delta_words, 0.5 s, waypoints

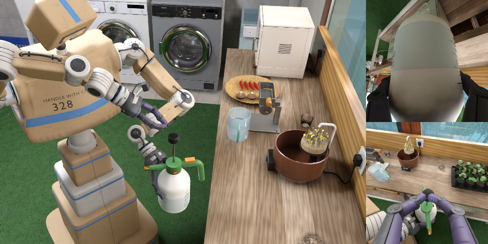R -69 669 871, 76 65 1, 2 0 -100, 3, tips 0 -10 146, 0 9 147. L -39 958 873, 60 57 -56, 69 -1 73, 109, tips 0 61 147, 0 -65 147. Camera 1081, 0 61 80, 100 1 0

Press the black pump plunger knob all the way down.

R right 10 down 5 tipaway 0 open 1i500500500 L left 13 up 2 tipaway 0 close 15t500461498i500559496
